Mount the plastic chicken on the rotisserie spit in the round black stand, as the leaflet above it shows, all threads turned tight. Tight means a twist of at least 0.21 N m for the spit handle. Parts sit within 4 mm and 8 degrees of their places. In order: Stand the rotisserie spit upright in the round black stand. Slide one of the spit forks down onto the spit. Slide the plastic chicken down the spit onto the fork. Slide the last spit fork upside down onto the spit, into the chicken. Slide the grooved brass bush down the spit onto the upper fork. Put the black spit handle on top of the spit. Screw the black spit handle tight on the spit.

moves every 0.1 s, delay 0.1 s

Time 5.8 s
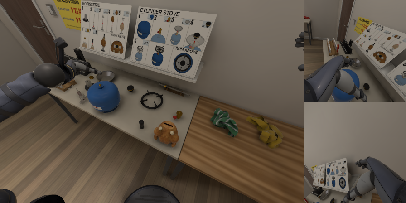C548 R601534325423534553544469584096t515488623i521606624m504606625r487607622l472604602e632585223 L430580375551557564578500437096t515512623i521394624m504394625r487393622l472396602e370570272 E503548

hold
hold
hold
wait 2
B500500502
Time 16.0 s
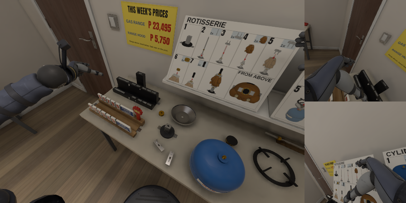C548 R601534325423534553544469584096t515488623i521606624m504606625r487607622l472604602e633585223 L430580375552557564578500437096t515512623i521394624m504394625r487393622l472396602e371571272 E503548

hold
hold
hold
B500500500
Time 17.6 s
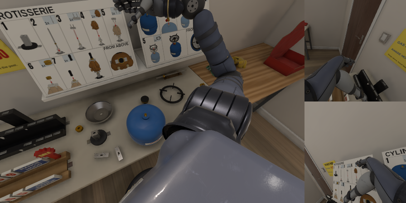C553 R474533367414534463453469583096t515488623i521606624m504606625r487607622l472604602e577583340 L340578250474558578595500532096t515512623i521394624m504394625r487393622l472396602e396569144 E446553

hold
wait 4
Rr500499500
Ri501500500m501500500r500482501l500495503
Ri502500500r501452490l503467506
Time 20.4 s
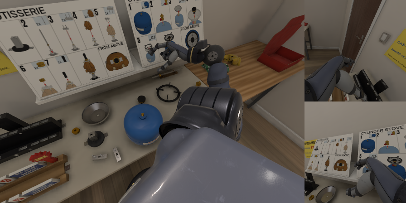C553 R509579362420560494462458582073t515503625i523591626m506591625r490540566l478539560e578617292 L340578248473558577594500533096t515512623i521394624m504394625r487393622l472396602e397569143 E445553

R524535502505505494500t500503500i500497500m500495500
R523534504504505494500t500505500i500495500m500495500
R522534506504505494500i500496500m500496500l501500500
R521533508505505494500t500504500i500496500m500495500
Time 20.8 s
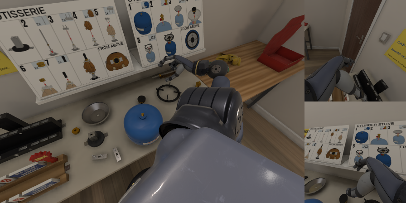C553 R519595364426567504464456582063t515507624i523585625m506584625r490540566l478539560e575620279 L340578248473558577594500533096t515512623i521394624m504394625r487393622l472396602e397569143 E445553

R519533510505505494500t500504500i500496500
R518532512505504494500t500504500i500495500m500495500
R516530515504504494500t500504500i500495500
R515528518504505493500t500504500i500495500m500495500
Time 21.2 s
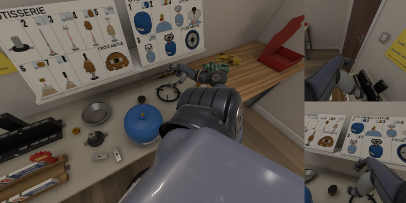C553 R527609369433573514466453581053t515511624i523579625m506579625r490540567l479539560e572622274 L340578248473558577594500533096t515512623i521394624m504394625r487393622l472396602e397569143 E445553

R513527521504505493500t500504500i500496500
R511525524504504493500t500504500i500495500m501495500
R509523528504504493500t500504500i500496500
R508521530504504493500t500504500i500495500m500495500
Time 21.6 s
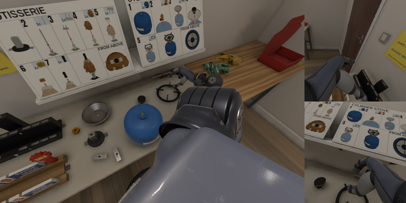C553 R532620380441578522466452581043t515516624i523573625m507574625r490540567l479539560e570623277 L340578248473558577594500533096t515512623i521394624m504394625r487393622l472396602e397569143 E445553

R507520533504504493500t500505500i500496500m500496500
R506519536504505493500t500505500i500496500m500496500
R504518542505505492500t500505500m500497500
R502519546505505491500t500505500i500498500
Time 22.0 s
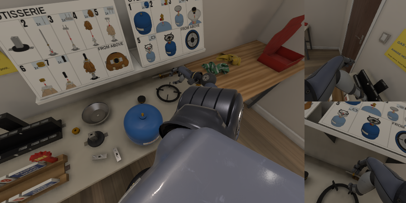C553 R535629396452582530466451580033t515522625i523569625m506569625r490540567l479539560e568624288 L340578248473558577594500533096t515512623i521394624m504394625r487393622l472396602e397569143 E445553

R501519548505505491500t500503499i500498499m500498499r500500499e488501534
R501519548506504491500t500511498i500494499m500494498r500500498l500500498
R500519548506504492500t500503500i500499500m500499500r500500499l500500499
R499520547506505492500t500508498i500497499m500497499r500500498l500500499
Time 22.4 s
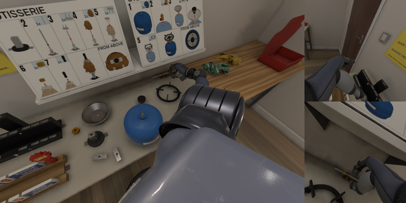C553 R537637417464585539464449578020t515530623i523565625m506565624r490540565l479539559e564623303 L340578248473558577594500533096t515512623i521394624m504394625r487393622l472396602e397569143 E445553

R499520545505505492500t500496501i500503501m500503501r500500501l500500501
R499520541505504493500
R498516531504503495500
R499511520503502497500
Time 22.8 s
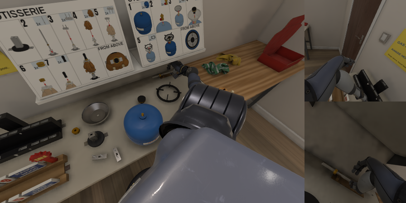C553 R537646434475585546463448577026t515527624i523567626m506567625r490540566l479539559e558620316 L340578248473558577594500533096t515512623i521394624m504394625r487393622l472396602e397569143 E445553

R499505510502501498500
hold
hold
hold
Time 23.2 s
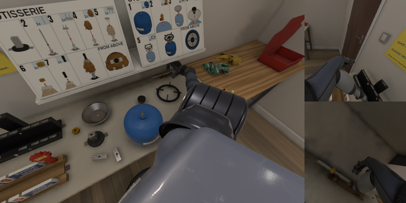C553 R536647437477585548463447576027t515526624i523567626m506567625r490540566l479539559e557619318 L340578248473558577594500533096t515512623i521394624m504394625r487393622l472396602e397569143 E445553

R495507504495501498500
R490514509490503495500
R489516511488503494500
R491516509488502495500t500501500i500499500
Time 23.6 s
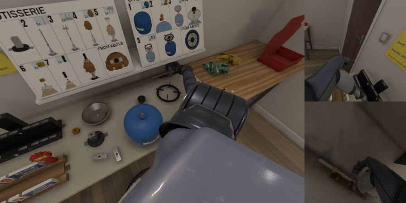C553 R533652440483591538462459583027t515526624i523567626m506568625r490540566l479539559e555617323 L340578248473558577594500533096t515512623i521394624m504394625r487393622l472396602e397569143 E445553

R494515506491502496500t500505499i500497499m500498499r500500499
R497513503494501497500t500503500i500497500m500497500r500499500
R499512501495500498500t500507498i500496499m500497499r500500499
R500510501496500498500t501515496i499493498m500494498r500500497l500500497
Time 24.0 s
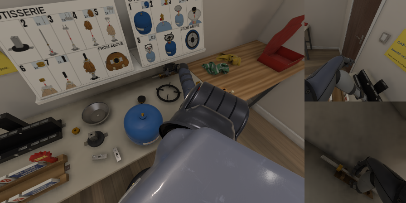C553 R532658441488595528462470587019t516531624i523564625m506565625r490540566l479539559e552614329 L340578248473558577594500533096t515512623i521394624m504394625r487393622l472396602e397569143 E445553

R500507500t500501500i500499500m500499500r500501500l501500500
Rt500504499i500497499m500497499r500500499l501500499
Rt499489503i501504501m500503502r500500502l500500502
Rt499487504
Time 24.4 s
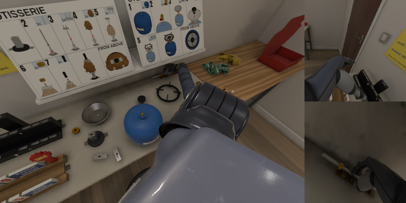C553 R532659441489596526462472588009t516538621i523562624m506562624r490540565l479539559e552614330 L340578248473558577594500533096t515512623i521394624m504394625r487393622l472396602e397569143 E445553

Rt499486504
R499499500499500500500t498485503
R499497501t498486503
R499498501t499487502
